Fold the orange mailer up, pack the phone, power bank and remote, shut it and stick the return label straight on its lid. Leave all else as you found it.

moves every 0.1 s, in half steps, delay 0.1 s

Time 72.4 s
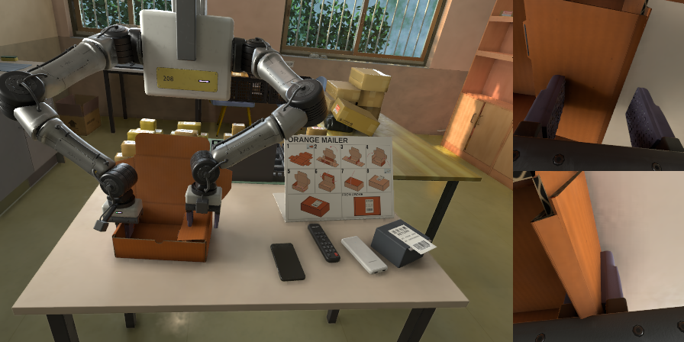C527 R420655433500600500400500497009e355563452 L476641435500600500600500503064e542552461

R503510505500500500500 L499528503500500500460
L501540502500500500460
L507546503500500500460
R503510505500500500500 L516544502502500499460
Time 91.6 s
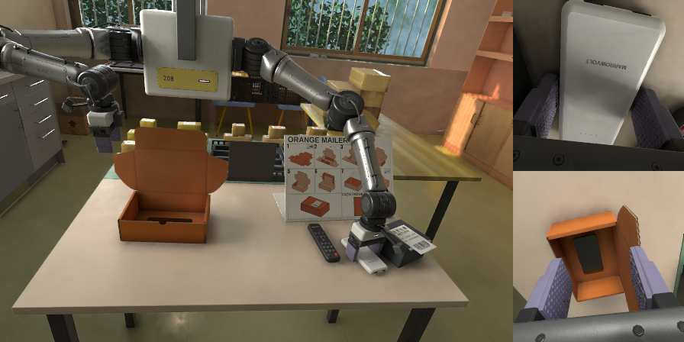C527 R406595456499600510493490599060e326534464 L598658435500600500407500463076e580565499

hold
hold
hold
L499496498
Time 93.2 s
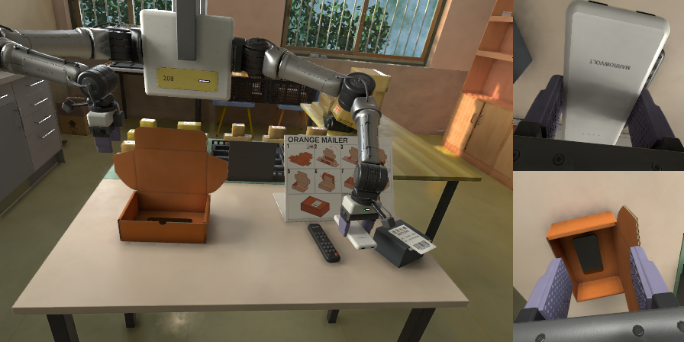C527 R406595456499600510493490599060e326534464 L587638436499600500403499476064e588551507

L421494512500530500500
L404496514500536500500
L404496514500538500500
L404494514500538500500e493494483
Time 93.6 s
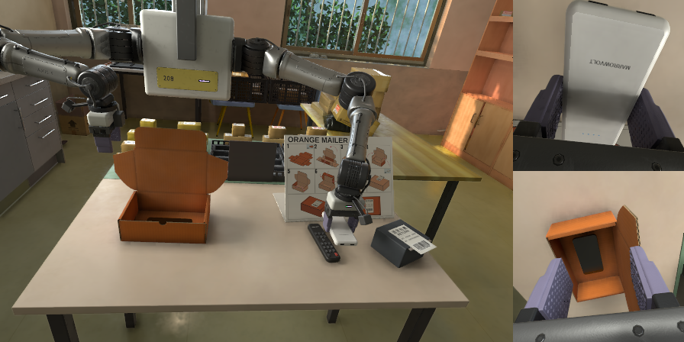C527 R405595456499600510493490599060e326534464 L571638439500600500400500498064e589551507

L404494514500538500500
L404494514501538502500
L404494514501538502500
L404494514500536500500
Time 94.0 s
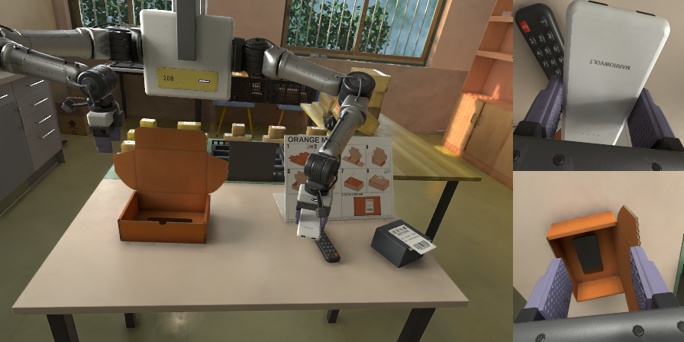C527 R406595456499600510493490599060e326534464 L550637442500600500404500527064e586551502

L404494514500536500500
L404494514500538500500e474502457
L404494514500538500500
L402492512500538500500
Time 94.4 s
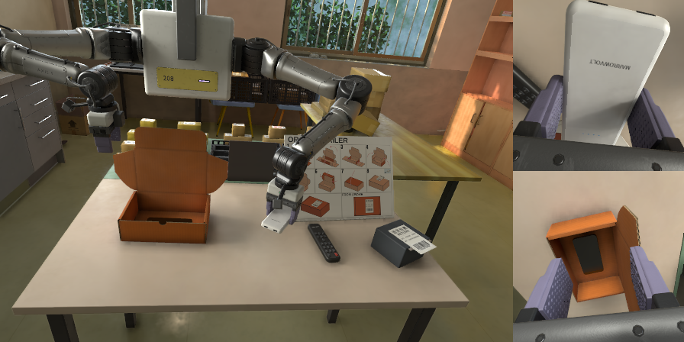C527 R406595456499600510493490599060e327534464 L528635445500600500415500553064e580552493

L404494514501538502500
L404494514501536502500
L402496512500536500500e448508444
L400496509500536500500
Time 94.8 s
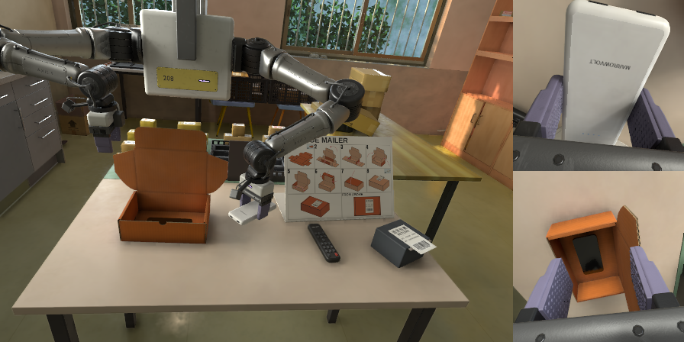C527 R406595456499600510493490599060e327534464 L507634448500600500434500575064e571555482

L396496507500534500500
L394500504500532500500
L393500502500532500500e416514443
L393500502501532502500e411510446
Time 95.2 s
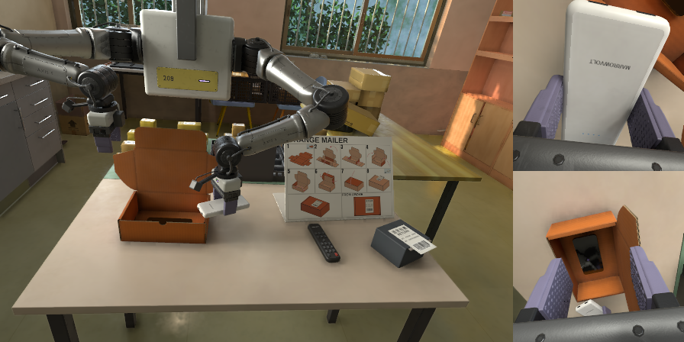C527 R406595456499600510493490599060e327534464 L484634449500600500455500589064e554558469

L393500502501532502500e408512453
L393500502500532500500e404512458
L394502504498532501500e403510464
L403514502498530501500
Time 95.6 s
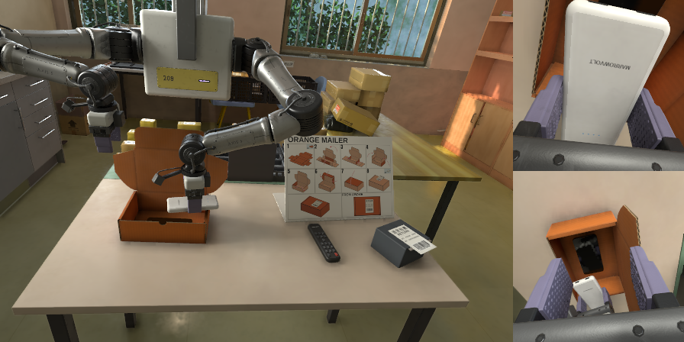C527 R406595456499600510493490599060e327534464 L460635449500600501478500598064e534560460

L419530501500524500500
L452562501500514500500
L486588500
L503582501
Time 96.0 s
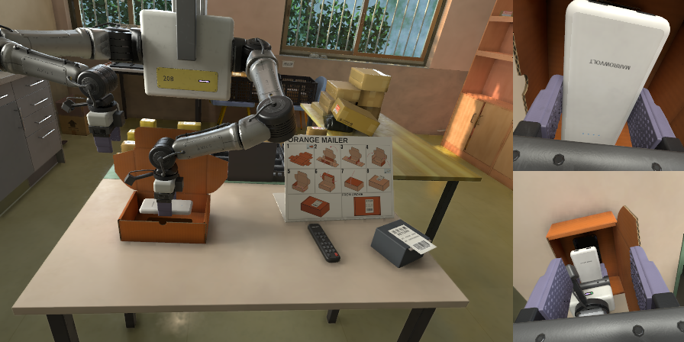C527 R405594456499600510493490599060e326534464 L446645450500600500494500600064e520569459

L504556499500500500513
L502528499e493510504
L502510499
L502502499
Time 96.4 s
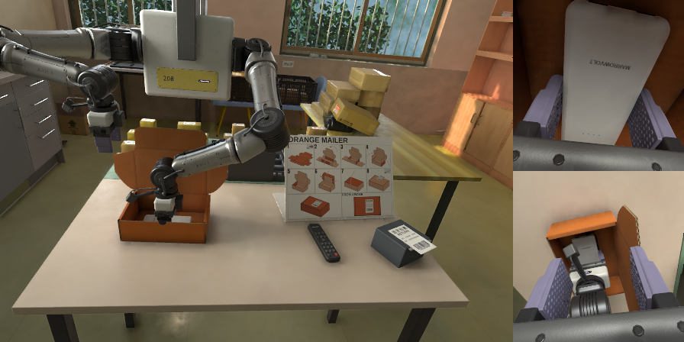C527 R406594456499600510493490599060e326534464 L446655450500600500494500600073e519573461

hold
hold
hold
L500454500
L503408501500500500489
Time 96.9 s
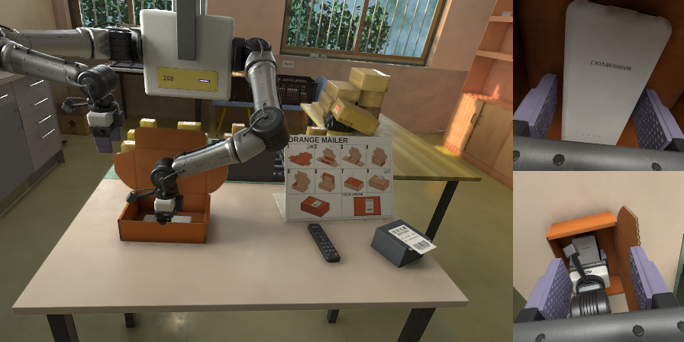C527 R406595456499600510493490599060e326534464 L446655450500600501494499600077e520571460

L518398498500504500500
L537416497500510500500e547440490
L567450499500522500500e566448501
L594480497500532500500
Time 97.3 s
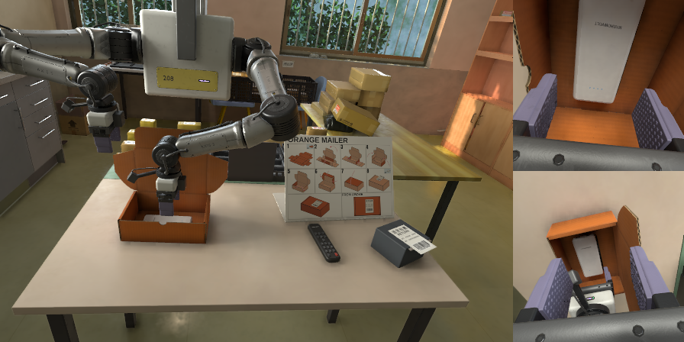C527 R406595456499600510493490599060e326534464 L451635449500600500500500600070e530559458

L610496496502534499500
L610500496502536499500
L608502495500536500500
L608500495500536500500e584472542
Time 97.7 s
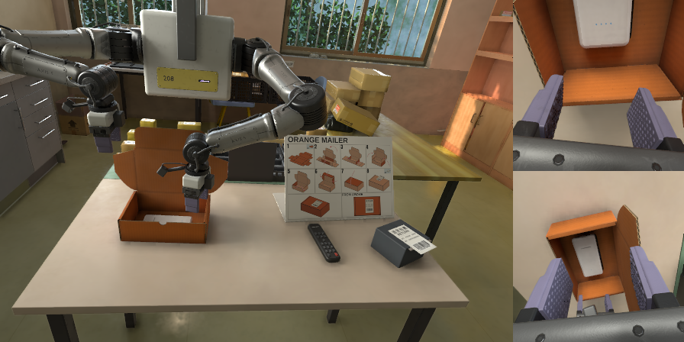C527 R406595456499600510493490599060e326534464 L475634449500600500526500597066e550553466

L610500496500536500500e579468546
L610500496500536500500e574470549
L609502497500536500500e569474553
L608500495500536500500
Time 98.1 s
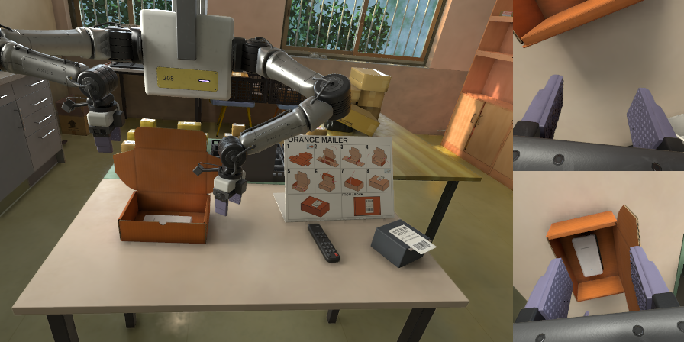C527 R406595456499600510493490599060e326534464 L499634448500600500551500586066e567547477

L609500494502534499500
L609500494502536499500
L608500495499536498500
L610500496499536498500
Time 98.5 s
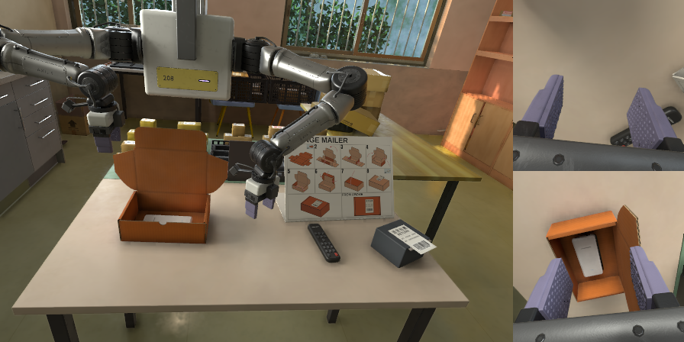C527 R406595456499600510493490599060e326534464 L523634447500600500572500569066e579543490

L610502496500536500500
L609500494500536500500e537498559
L608500495500536500500
L608502495500536500500
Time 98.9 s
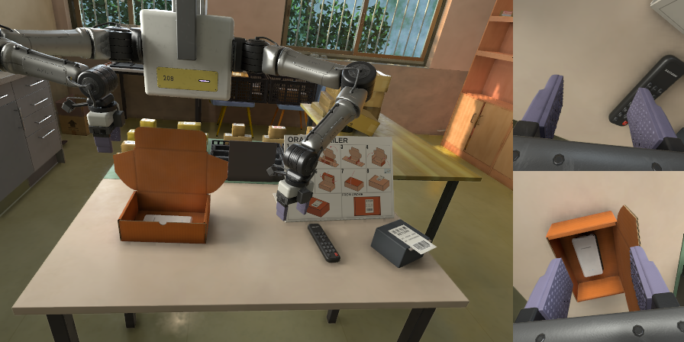C527 R406595456499600510493490599060e326534464 L547634446500600500588500548066e587542502

L602508494499536498500
L592522496499534498500
L558558497500520500500
L526584499500508500500
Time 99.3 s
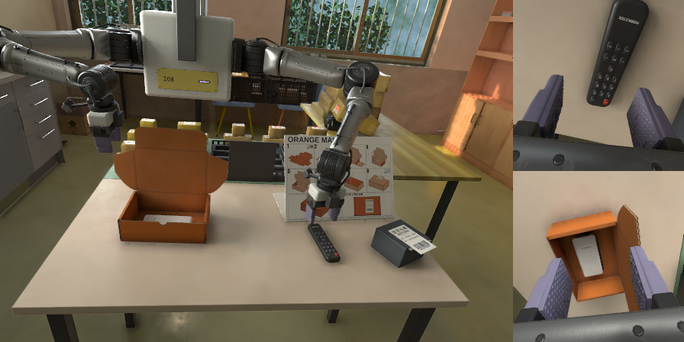C527 R406595456499600510493490599060e326534464 L568638445500600500597500525066e589545507

L504562499e484524472
Le493504490
hold
hold
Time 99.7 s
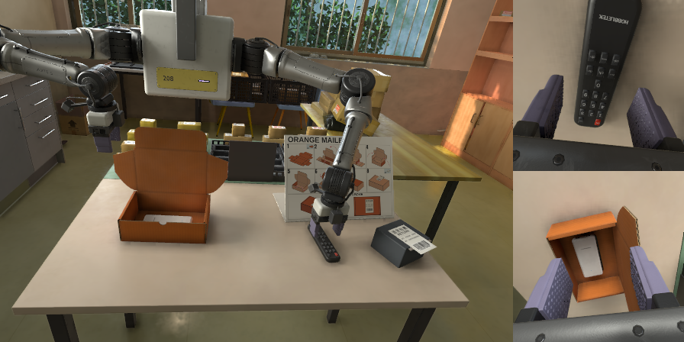C527 R406594456499600510493490599060e327534464 L570648445500600500597500523066e587548504

L497522509
L494540516500502500500
L494548513
L498544504
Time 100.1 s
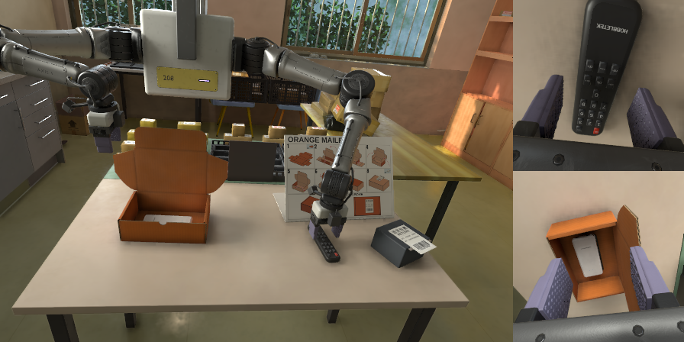C527 R406595456499600510493490599060e327534464 L569653447500600500598500522066e586551503

L500526500
L500508500
hold
L500500500500500500468
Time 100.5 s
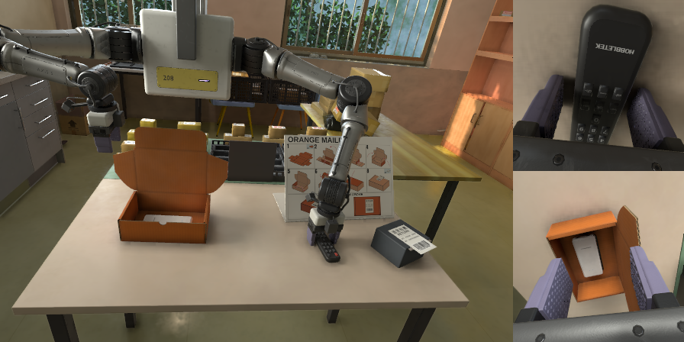C527 R406595456499600510493490599060e327534464 L569658447500600500598500522066e585553502

hold
hold
hold
hold
hold
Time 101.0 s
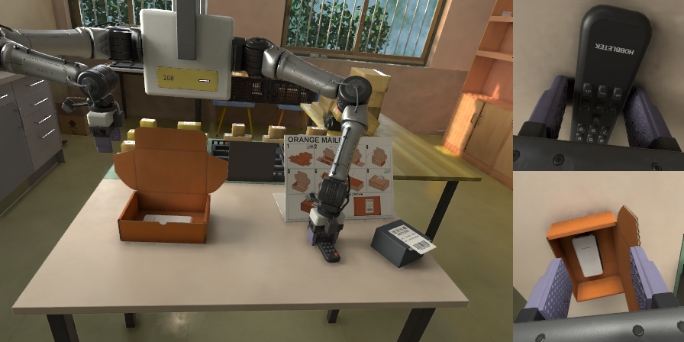C527 R406595456499600510493490599060e327534464 L569658447500600500598500522050e585553502

hold
hold
L500496500
L500474500
L499448498
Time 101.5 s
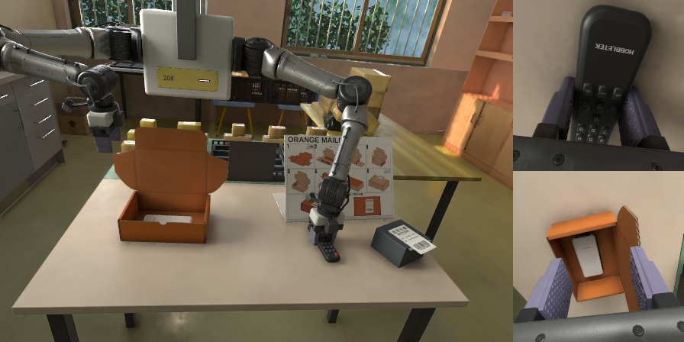C527 R406595456499600510493490599060e326534464 L569658448500600500598500522045e586552503

L489436498500496500500e514462514
L471436500500490500500
L451440502500482500500
L442446503500480500500
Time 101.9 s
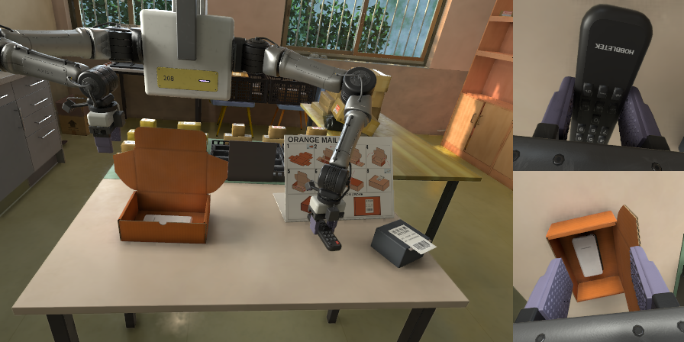C527 R406595456499600510493490599060e326534464 L565644447500600500596500527045e589545506

L461468502500486500500
hold
L498500501
L500500500
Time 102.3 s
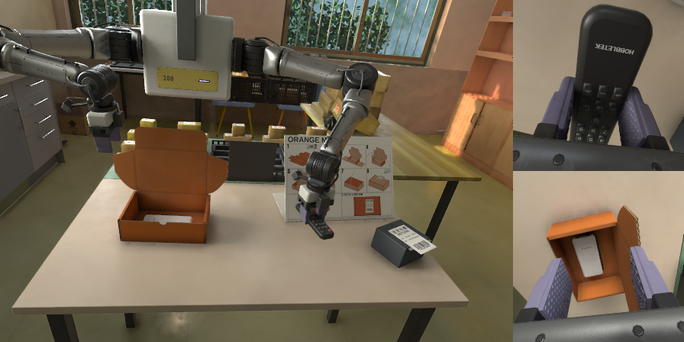C527 R406595456499600510493490599060e326534464 L558638448500600500594500535045e589544506

L494500499500498500500
L466498499500484500500
L432494500500472500500
L413492500500466500500
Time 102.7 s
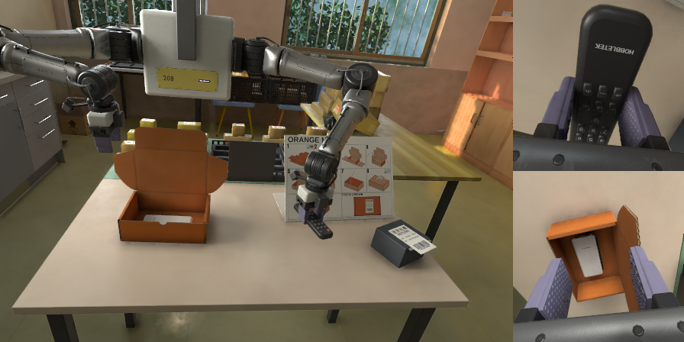C527 R406595456499600510493490599060e327534464 L553638448500600500590500543045e588544503

L412492499501464502500e475502456
L415494499501464502500
L417494498500464500500
L416494501500464500500
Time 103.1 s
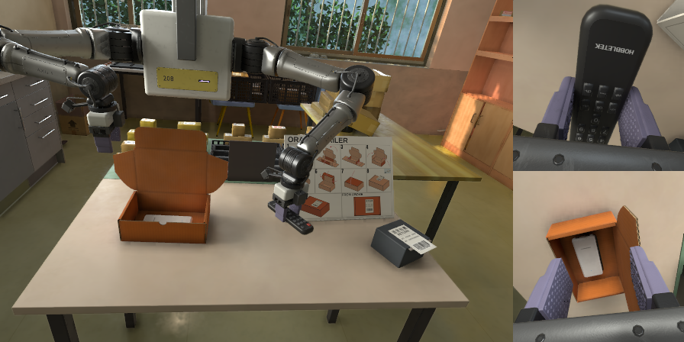C527 R406595456499600510493490599060e327534464 L534636447500600500576500565045e582546494

L413492500500464500500
L415492499500464500500
L415494499500462500500e459512453
L415496499500462500500e452512450
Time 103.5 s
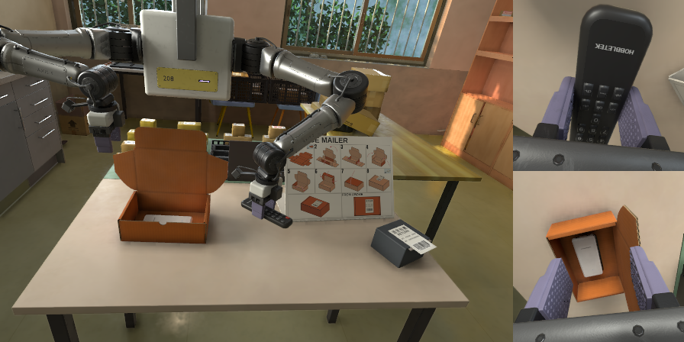C527 R406595456499600510493490599060e327534464 L515635447500600500555500583045e574549484

L413496500501464502500e453516455
L409496501501470502500e444520453
L403498502500474500500e435522450
L396498500500476500500e431522450
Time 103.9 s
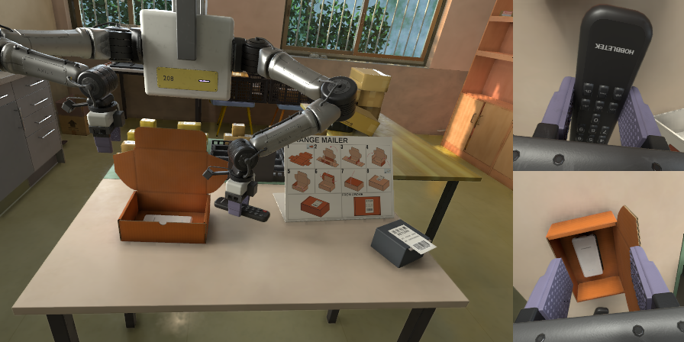C527 R406595456499600510493490599060e327534464 L496634447500600500533500595045e562553473

L397500501500476500500e426524454
L397500501500476500500e421524457
L396500503500478500500e416524460
L396500503498478501500e412524465
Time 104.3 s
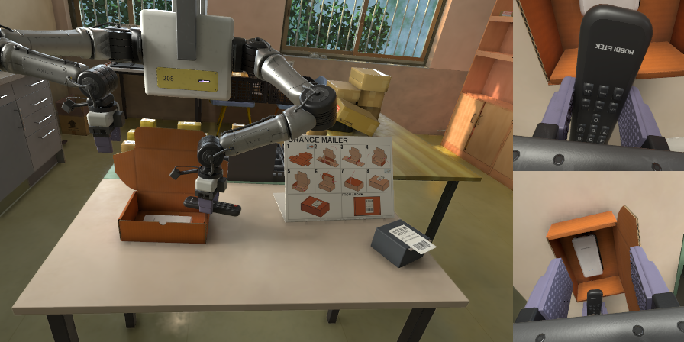C527 R406595456499600510493490599060e327534464 L473634448500600501515499599045e544558463

L397502501498478501500e413522471
L397504501500478500500
L403512502500478500500
L436544502500486500500
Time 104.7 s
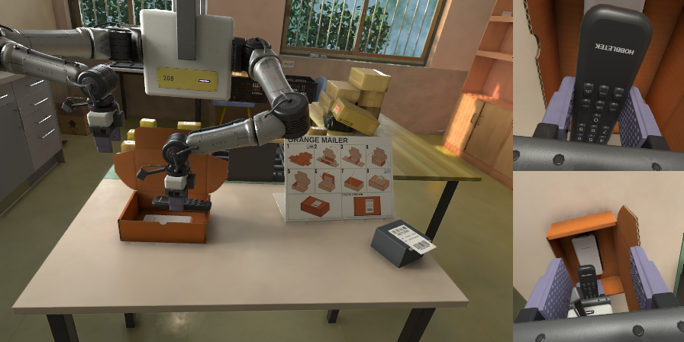C527 R406595456499600510493490599060e327534464 L450635448500600500498500600045e524564458

L474578501
L498576501
L503554501498500501513
L502526499
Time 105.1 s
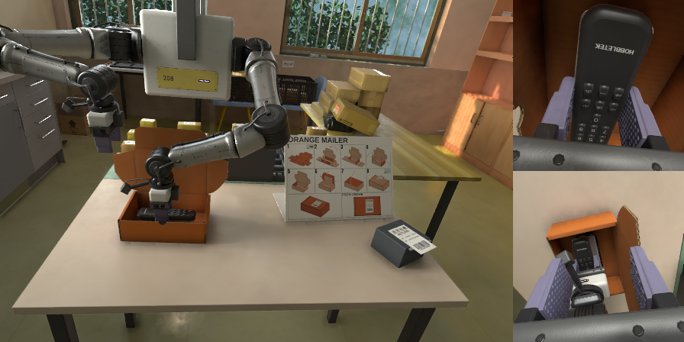C527 R406595456499600510493490599060e327534464 L444649448500600500493500600045e519573461

L501508497
hold
hold
L501500502
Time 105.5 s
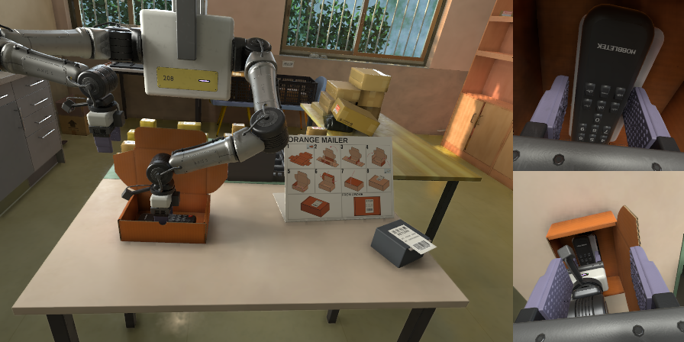C527 R406595456499600510493490599060e326534464 L444651448500600500493500600058e519574461

hold
hold
hold
L500454500e508468487
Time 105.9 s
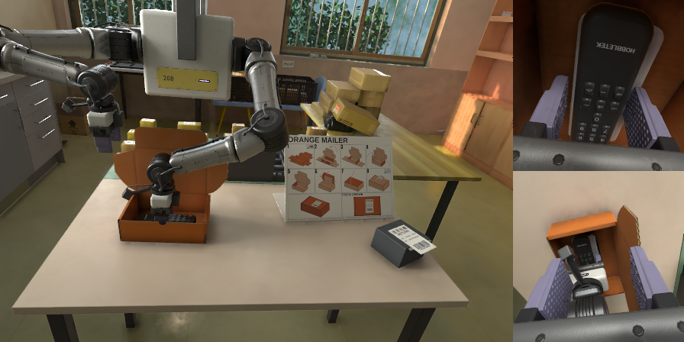C527 R406595456499600510493490599060e326534464 L444651448500600500493500600058e519574461

L506410501501500502496e521446481
L529406500504498507500e555446492
L559426506509498513500e590460509
L584450511512498521500e615474529
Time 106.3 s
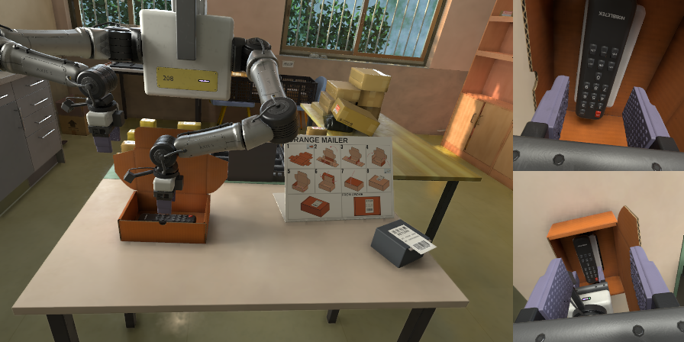C527 R405595456499600510493490599060e326534464 L450634449495600503493497600054e530563460

L598468514512498525500e628484547
L601476514512496525500
L600478512512496525500
L602478511513496527500
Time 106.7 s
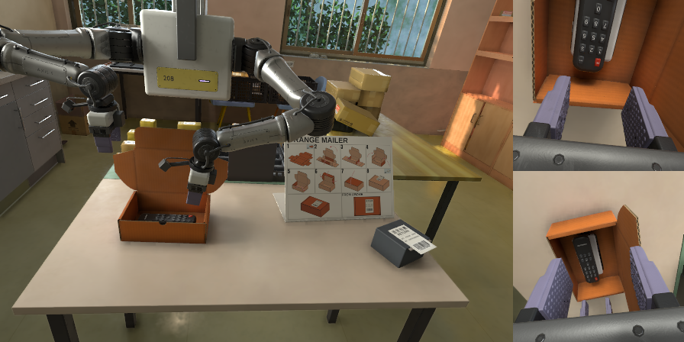C527 R406595456499600510493490599060e326534464 L472627452476596511492486599054e558560472

L603478513513496527500
L600478517513496527500
L593476524515496526500
L569476545518494527500e563484580
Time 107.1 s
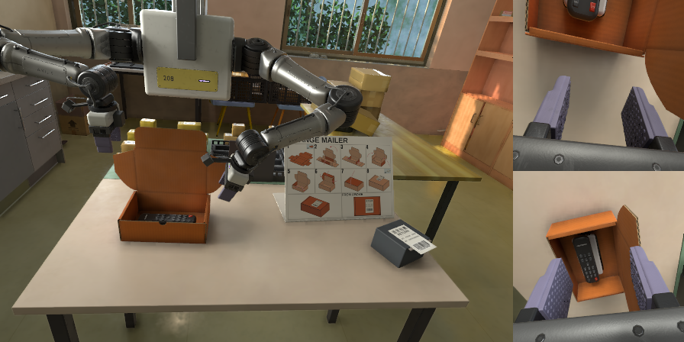C527 R406595456499600510493490599060e326534464 L494622456456588519493475596054e578558492

L541476569521492527500
L513476588524492525500
L495478600526492524500
L485480604527490525500
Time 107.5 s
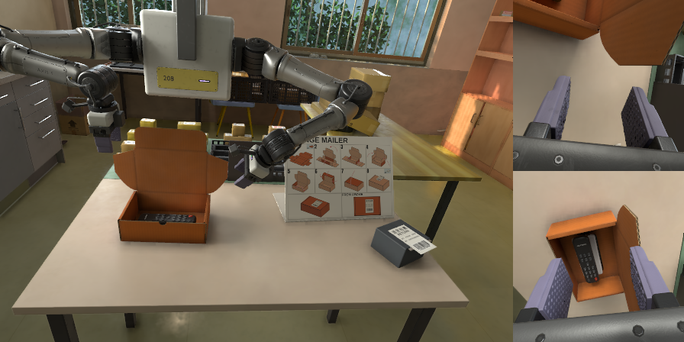C527 R406595456499600510493490599060e326534464 L498617474439573530493458590054e587557508

L488480597524490522500
L492486560514494514500
hold
L499500498
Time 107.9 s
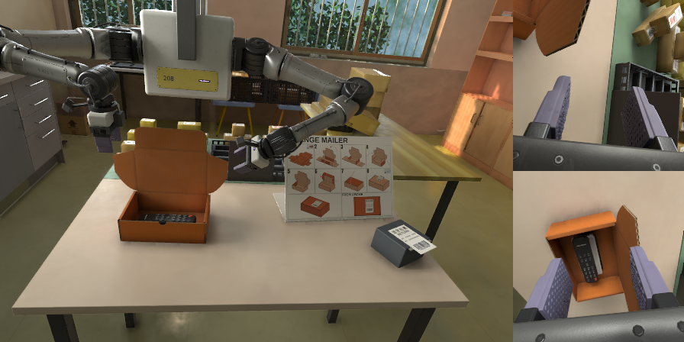C527 R406595456499600510493490599060e326534464 L496614487429562534494447585054e591557517

hold
hold
hold
R513494537500500500474
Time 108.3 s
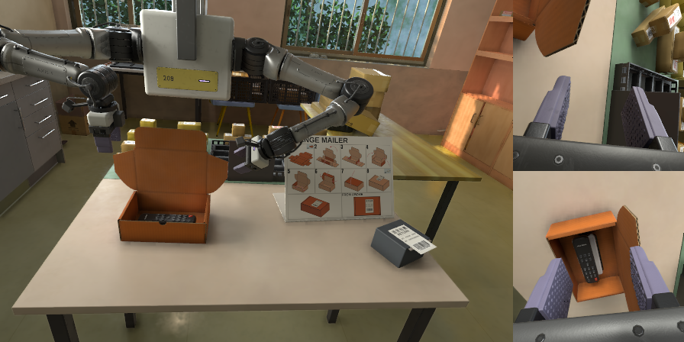C527 R406595456499600510493490599060e326534464 L496614487429562534494447585054e591557516

R529488572
R553490568
R572494543
R587498521
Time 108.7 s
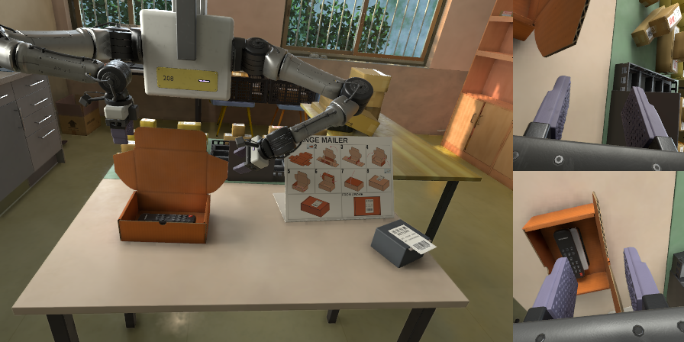C527 R416593469499600510493490599041e336534457 L496614487429562534494447585054e591557516

R592500508502500499467e603498445
R593502491
R583502476 L500500500
R550500481
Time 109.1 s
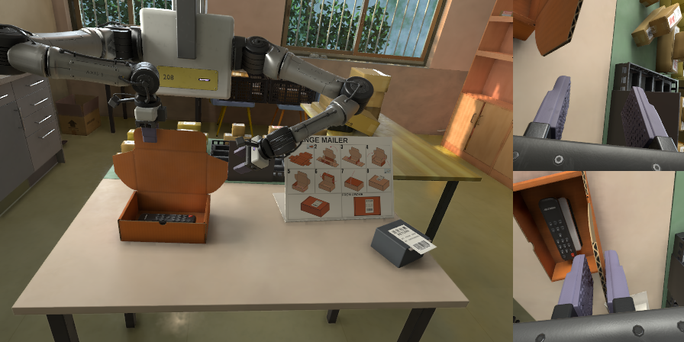C527 R436593468499599510493490599008e357534447 L496614487429562534494447585054e591556516

R517498493
hold
R500500500500500500495
R500500500
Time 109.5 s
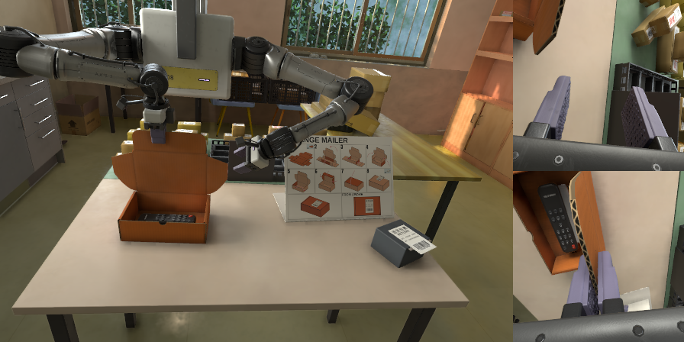C527 R438593467499599510493490599005e359534446 L496614487429562534494447585054e591556516

hold
hold
L493500500498500501500
L461502500487500499500
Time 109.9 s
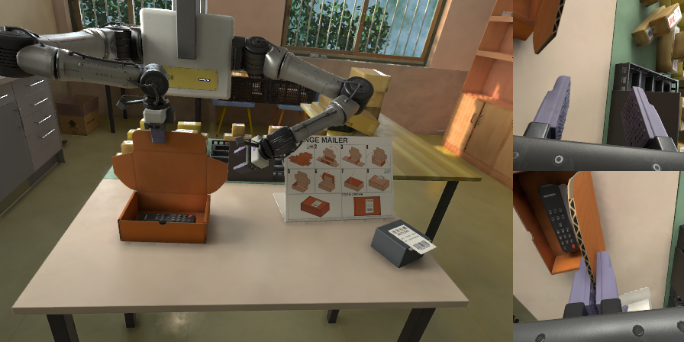C527 R438593467499599510493490599003e359534446 L496614487429562534495447585054e591556516

L433506494474500498500
L449506474476500500500e481512457
L482506452483500499500
R500500500500502500500 L495508438484500498500
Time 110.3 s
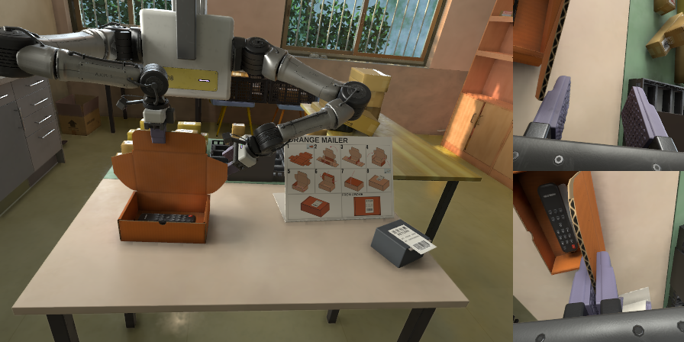C527 R438593467499599510494490599003e359535446 L486615482430567524494462592054e587559508

L483510439483500499500
L460508447480500499500
L442506457480500499500
L428496476483500499500
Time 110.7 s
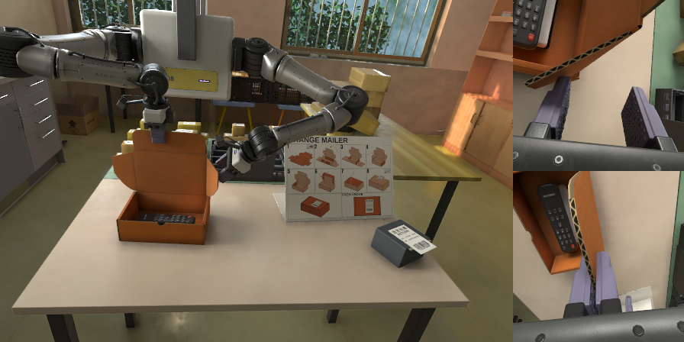C527 R438593467500599510495490599003e359535446 L479617470431571515494474596054e581562499

L431488494481500501460e466508453
L457484505480500499460
L484484506483500499460
L498490504490500499500
